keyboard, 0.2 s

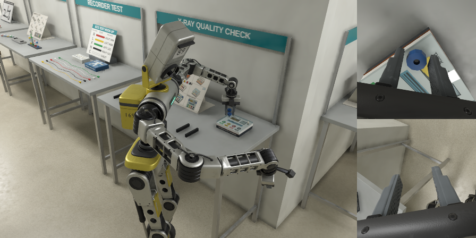R 383 839 971, 28 85 44, -20 50 -84, 44. L 332 920 1707, 0 100 0, 100 0 -5, 36. Base. Camera 984, 0 49 87, 100 0 0

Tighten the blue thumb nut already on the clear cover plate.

L> q25
